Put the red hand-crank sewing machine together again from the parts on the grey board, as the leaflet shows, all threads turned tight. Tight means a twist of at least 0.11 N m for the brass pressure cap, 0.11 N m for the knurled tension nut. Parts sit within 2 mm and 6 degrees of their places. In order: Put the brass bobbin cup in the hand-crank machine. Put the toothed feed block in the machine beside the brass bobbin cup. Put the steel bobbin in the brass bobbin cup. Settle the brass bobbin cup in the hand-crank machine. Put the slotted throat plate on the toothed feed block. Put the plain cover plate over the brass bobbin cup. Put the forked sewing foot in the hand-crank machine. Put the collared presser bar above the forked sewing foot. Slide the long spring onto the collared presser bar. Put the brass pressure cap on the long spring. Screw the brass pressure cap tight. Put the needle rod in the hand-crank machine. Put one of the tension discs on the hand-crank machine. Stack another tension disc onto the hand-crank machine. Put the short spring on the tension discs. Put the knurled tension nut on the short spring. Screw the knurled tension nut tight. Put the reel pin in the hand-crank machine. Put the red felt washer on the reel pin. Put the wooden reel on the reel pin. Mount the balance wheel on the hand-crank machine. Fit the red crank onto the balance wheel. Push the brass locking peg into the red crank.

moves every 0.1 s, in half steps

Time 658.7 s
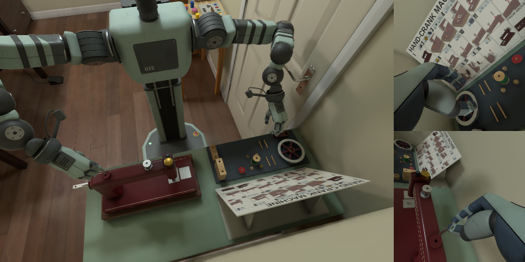C557 R432633309515596522583500444000t513532604i514546606m505537557r491535551e358581363 L575663365500600500459500591034t513484605i520437606m505438605r491466555e587617449

hold
hold
hold
hold
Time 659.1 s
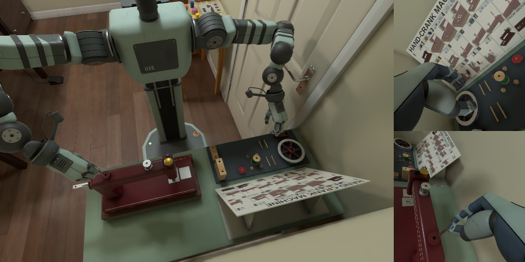C557 R431633308515596522582500443000t513532604i514546606m505537557r491535551e358581363 L575663365500600500459501591034t513484605i520437606m505438605r491466555e587617448

hold
R499498503
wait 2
R499500506
R497504507499500498500
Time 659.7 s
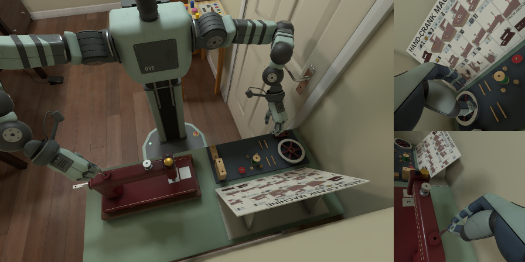C557 R431633308515596522582500443000t513532604i514546606m505537557r491535551e358581363 L575663365500600500459501591034t513484605i520437606m505438605r491466555e587617448

R496506508
R495506511499500498500
R495506511496500498500
R496506508
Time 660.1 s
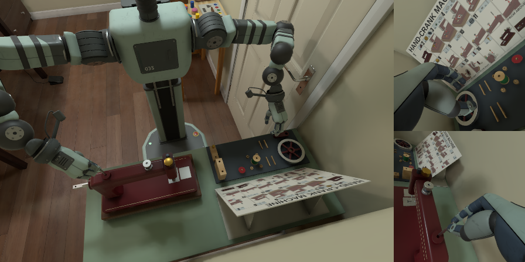C557 R431635310517597520582497443000t513532604i514546606m505537557r491535551e356583365 L575663365500600500459501591034t513484605i520437606m505438605r491466555e587617448

R497506507
R498506504
hold
R498502501
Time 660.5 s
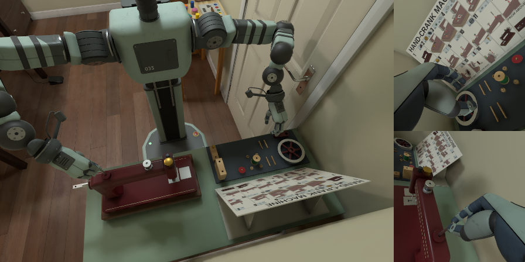C557 R430636310517597520582497443000t513532604i514546606m505537557r491535551e355584365 L575663365500600500459500591034t513484605i520437606m505438605r491466555e587617448

R499504503
R498506504
R498506504
R499506503
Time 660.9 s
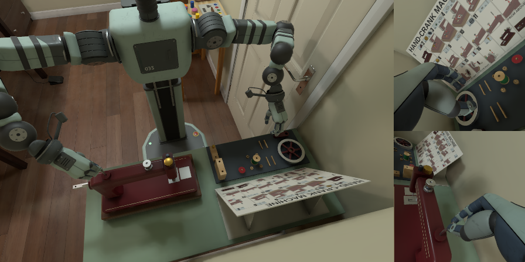C557 R430638310517597520582498443000t513532604i514546606m505537557r491535551e355584365 L575663365500600500459501591034t513484605i520437606m505438605r491466555e587617448

R499506503
R498504501
R498502501
hold
R499500503
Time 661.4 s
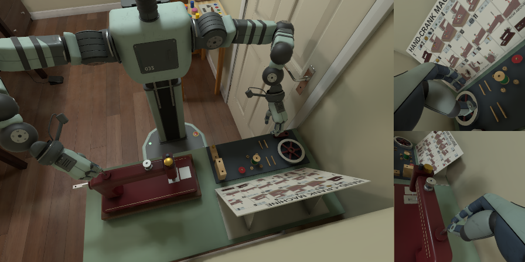C557 R430639310517597520582498443000t513532604i514546606m505537557r491535551e355585365 L575663365500600500459501591034t513484605i520437606m505438605r491466555e587617448

hold
hold
Rt501503499i500498499
Rt500499500i500499500
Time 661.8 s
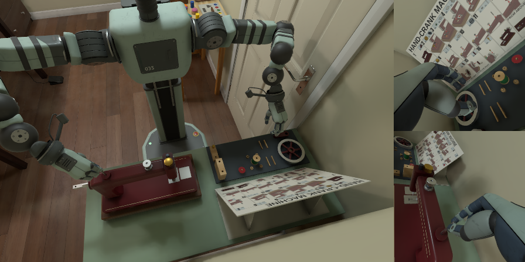C557 R430639310517597520582498443000t513532604i514547606m505537557r491535551e355585365 L575663365500600500459501591034t513484605i520437606m505438605r491466555e587617448

Ri500501500
Rt500499500
Rt500499500i500501500
Rt500499500i500502500
